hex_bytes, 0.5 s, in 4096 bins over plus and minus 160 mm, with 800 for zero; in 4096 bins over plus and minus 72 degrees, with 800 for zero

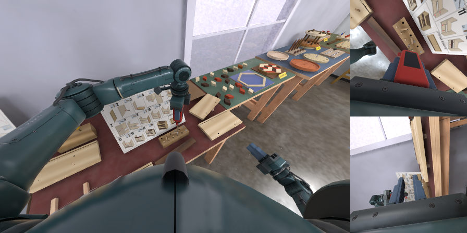R 376 534 268, -50 -1 86, 0 100 1, 20. L 16 401 370, 0 100 0, 25 0 97, 42. Base. Head 0 49. Camera 1403, 0 75 66, 100 0 0

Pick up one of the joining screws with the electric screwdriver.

800800800800800800D1F8037FC70C800800800B63800800800800800
